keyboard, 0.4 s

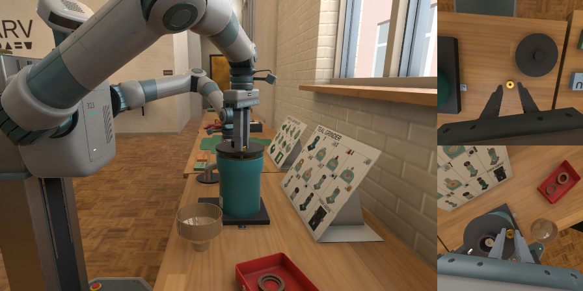R 66 193 765, 0 100 0, -57 0 -82, 24. L 43 401 1078, 0 100 0, -22 0 98, 40. Base. Camera 449, 0 24 97, 100 2 0

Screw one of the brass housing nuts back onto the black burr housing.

R> e25 x9
